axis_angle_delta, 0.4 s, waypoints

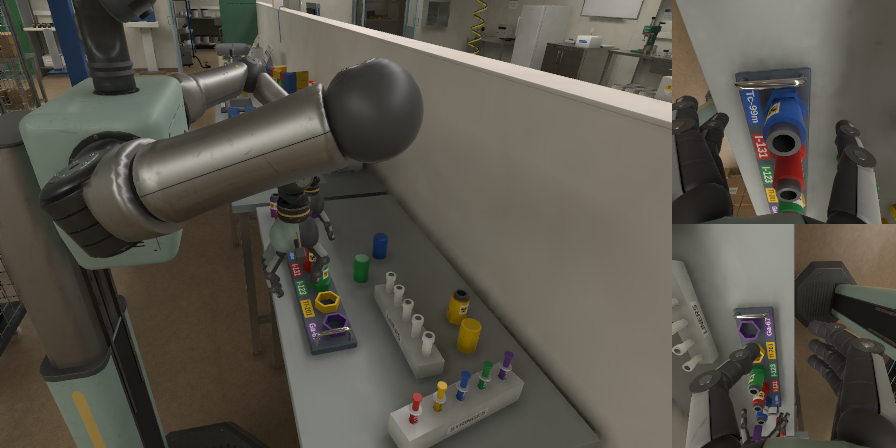R 324 -87 220, 0 0 -100, -100 -7 0, 57, tips 0 -38 145, 23 36 146, 0 37 147, -23 36 146. L 411 308 80, -3 1 -100, 99 -12 -3, 126, tips 0 73 146, 23 -95 135, 0 -73 147, -23 -95 136. Base. Camera 248 -739 721, 20 85 -49, 98 -22 2

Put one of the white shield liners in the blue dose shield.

right position: 0.0 0.0 0.1; rotation: 0.15 0.98 -0.10 0.5; thumb: 0.0 -0.1 0.0; index: 0.0 0.0 0.0; middle: 0.0 0.0 0.0; ring: 0.0 0.0 0.0
left position: 0.2 -0.3 1.6; gripper: 11.6; thumb: 0.0 -0.6 -0.1; index: 0.0 -0.7 -0.5; middle: 0.0 0.8 0.0; ring: 0.0 -0.8 -0.6
base: 0.0 0.0 0.0
